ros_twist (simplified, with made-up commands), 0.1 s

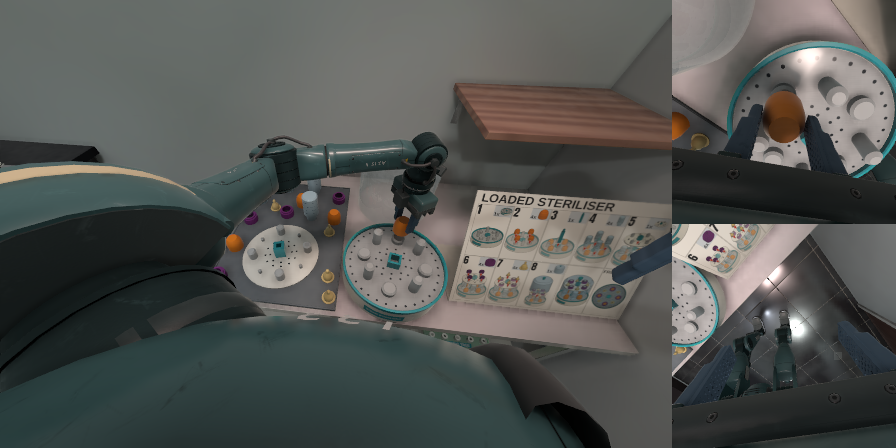R 404 -213 357, 0 0 -100, 0 -100 0, 110. L 527 139 145, -1 -1 -100, -51 -86 1, 45. Base. Head 36 49. Camera 92 46 596, 53 39 -75, 59 -80 0

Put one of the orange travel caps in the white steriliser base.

right_twist: {linear: {x: 0.000, y: 0.000, z: 0.000}, angular: {x: 0.00, y: 0.00, z: 0.00}}
right_gripper: {position: 0.110}
left_twist: {linear: {x: 0.001, y: 0.001, z: -0.121}, angular: {x: 0.00, y: 0.00, z: 0.00}}
left_gripper: {position: 0.041}
cmd_vel: {linear: {x: 0.000, y: 0.000}, angular: {z: 0.00}}
head: {pan: 0.00, tilt: 0.00}
